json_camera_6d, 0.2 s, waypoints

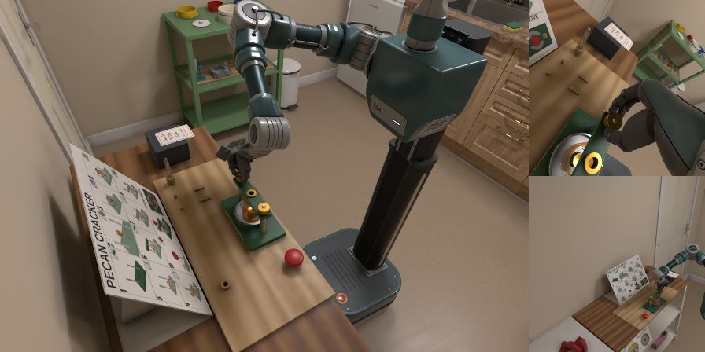R -64 -5 876, -3 72 69, -54 -60 60, 23, tips 16 28 124, 24 65 125, 6 65 125, -10 42 56, -22 41 52. Base. Camera 746, 2 -71 -70
{"arm": {"position": [-0.064, -0.005, 0.876], "rotation": [-0.844, 0.350, -0.406, -0.536, -0.595, 0.599], "gripper": 0.023, "thumb": [0.016, 0.028, 0.124], "index": [0.024, 0.065, 0.125], "middle": [0.006, 0.065, 0.125], "ring": [-0.010, 0.042, 0.056], "little": [-0.022, 0.041, 0.052]}, "base": [0.000, 0.000, 0.000]}

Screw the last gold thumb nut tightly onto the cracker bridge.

{"arm": {"position": [-0.063, -0.004, 0.878], "rotation": [-0.995, 0.050, -0.082, -0.094, -0.687, 0.720], "gripper": 0.008, "thumb": [0.016, 0.036, 0.122], "index": [0.023, 0.058, 0.123], "middle": [0.006, 0.060, 0.123], "ring": [-0.010, 0.043, 0.056], "little": [-0.022, 0.042, 0.051]}, "base": [0.000, 0.000, 0.000]}
